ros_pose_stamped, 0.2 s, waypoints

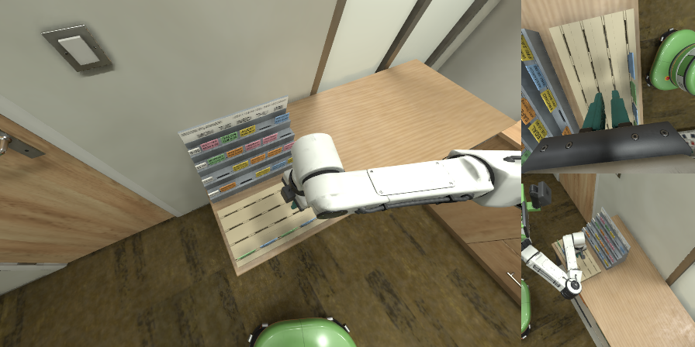R 665 81 112, 0 0 -100, -93 -37 0, 16. Base. Head -4 62. Camera 506 190 595, 47 -4 -88, -8 -100 0
pose: {position: {x: 0.6651, y: 0.0813, z: 0.1116}, orientation: {x: -0.827, y: 0.562, z: 0.000, w: 0.001}}
gripper: {position: 0.0159}
base: {forward: 0.0000, left: 0.0000, turn_left: 0.000}
head: {pan: -0.076, tilt: 1.081}

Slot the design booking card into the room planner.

pose: {position: {x: 0.6378, y: 0.0478, z: 0.0886}, orientation: {x: -0.827, y: 0.562, z: 0.000, w: -0.001}}
base: {forward: -0.0001, left: 0.0000, turn_left: 0.000}
head: {pan: -0.077, tilt: 1.081}
